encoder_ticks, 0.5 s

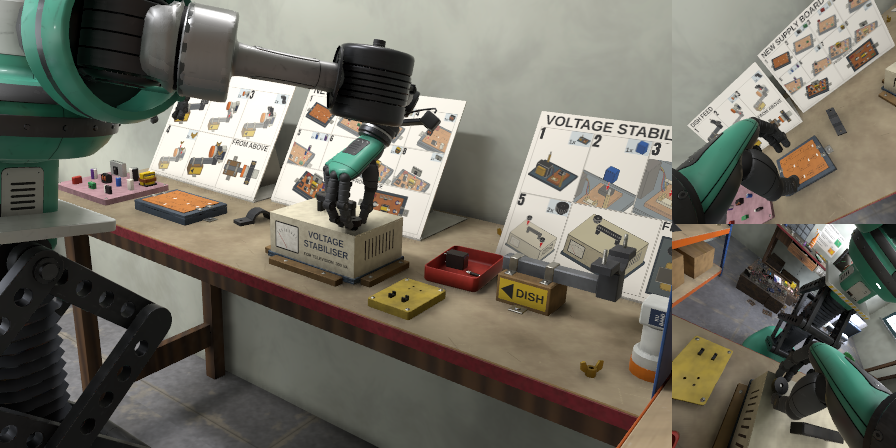R joints 84 43 -87 76 108 -107 -132, 459 -235 831, 0 0 -100, -98 20 0, 23, tips 15 27 125, 24 64 126, 6 66 125, -10 40 66, -22 39 60. L joints 83 81 -73 135 60 -72 57, 449 244 952, -1 0 -100, -100 1 1, 43, tips 15 -18 124, 24 -76 126, 6 -76 125, -10 -40 66, -22 -39 60. Torso joints 225. Base. Camera -419 -915 1192, 73 60 -32, 64 -77 1
3003,2534,1057,2917,3274,836,541,23,15,27,125,24,64,126,6,66,125,-10,40,66,-22,39,60,2993,2969,1221,3580,2726,1232,2698,43,15,-18,124,24,-76,126,6,-76,125,-10,-40,66,-22,-39,60,225,0,0,2048

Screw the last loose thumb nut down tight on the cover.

2960,2677,1095,3006,3384,1076,906,5,15,36,123,23,56,124,6,58,124,-10,40,64,-21,39,58,2991,2968,1219,3579,2723,1234,2699,43,15,-19,125,24,-76,126,6,-76,125,-10,-39,66,-21,-39,59,226,0,0,2048
